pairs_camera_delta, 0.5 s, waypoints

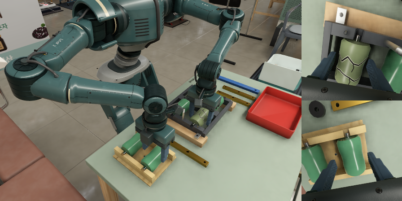R 12 160 650, 1 78 62, 76 40 -51, 64. L 190 65 802, 1 78 62, -76 -40 51, 64. Base. Camera 600, -1 -78 -62

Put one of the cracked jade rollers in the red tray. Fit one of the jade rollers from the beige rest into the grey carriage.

R: position x=+1 y=+25 z=+19 rotation rx=+0.0 ry=+0.0 rz=+0.0 | L: position x=+0 y=+0 z=+0 | base forward=+0 left=+0 turn_left=+0.0
